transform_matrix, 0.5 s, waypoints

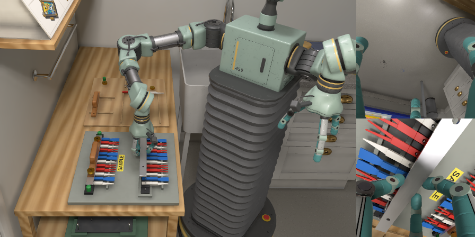R 504 -222 885, 0 0 -100, 64 -77 0, 28, tips 0 -27 147, 15 11 145, -17 11 146. L 511 367 1260, 0 0 -100, 0 -100 0, 142, tips 0 82 147, 71 -41 147, -71 -41 147. Base. Camera 1352 494 1818, -69 -45 -57, -59 81 7
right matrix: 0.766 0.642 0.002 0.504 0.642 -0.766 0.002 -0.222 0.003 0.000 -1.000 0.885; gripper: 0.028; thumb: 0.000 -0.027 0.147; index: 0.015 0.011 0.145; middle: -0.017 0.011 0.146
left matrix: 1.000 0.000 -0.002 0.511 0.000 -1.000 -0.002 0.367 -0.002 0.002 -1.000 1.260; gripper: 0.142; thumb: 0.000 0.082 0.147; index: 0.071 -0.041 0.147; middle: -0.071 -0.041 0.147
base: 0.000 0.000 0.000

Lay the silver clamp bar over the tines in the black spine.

right matrix: 0.771 0.636 -0.031 0.501 0.636 -0.772 0.001 -0.216 -0.024 -0.021 -1.000 0.880; gripper: 0.013; thumb: 0.000 -0.020 0.144; index: 0.013 0.006 0.144; middle: -0.015 0.007 0.144
left matrix: 1.000 0.000 -0.001 0.512 0.000 -1.000 -0.001 0.367 -0.001 0.001 -1.000 1.260
